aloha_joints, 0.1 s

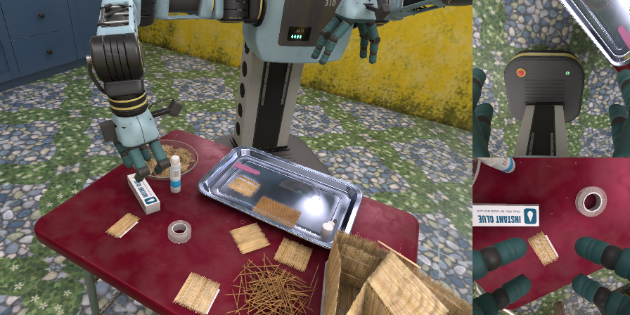R joints 103 73 -109 71 102 -83 -21, 485 -509 119, 3 11 -99, 95 30 7, 35, tips 19 -25 110, 19 25 110, -19 25 110, -19 -25 110. L joints 113 12 -82 99 -66 98 0, 346 -35 295, 0 0 -100, 0 -100 0, 112, tips 19 66 131, 19 -66 131, -19 -66 131, -19 66 131. Torso joints 353. Camera 1004 -529 514, -77 30 -56, 30 95 9
[1.972, 0.209, -1.436, 1.730, -1.145, 1.712, 0.008, 1.00, 0.019, 0.066, 0.131, 0.019, -0.066, 0.131, -0.019, -0.066, 0.131, -0.019, 0.066, 0.131, 1.798, 1.276, -1.910, 1.245, 1.787, -1.449, -0.369, 0.31, 0.019, -0.025, 0.110, 0.019, 0.025, 0.110, -0.019, 0.025, 0.110, -0.019, -0.025, 0.110, 0.353]

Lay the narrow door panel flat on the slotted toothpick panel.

[1.972, 0.209, -1.436, 1.729, -1.144, 1.713, 0.008, 1.00, 0.019, 0.066, 0.131, 0.019, -0.066, 0.131, -0.019, -0.066, 0.131, -0.019, 0.066, 0.131, 1.685, 1.192, -1.945, 1.068, 1.791, -1.347, -0.681, 0.31, 0.019, -0.025, 0.110, 0.019, 0.026, 0.110, -0.019, 0.026, 0.110, -0.019, -0.026, 0.110, 0.353]
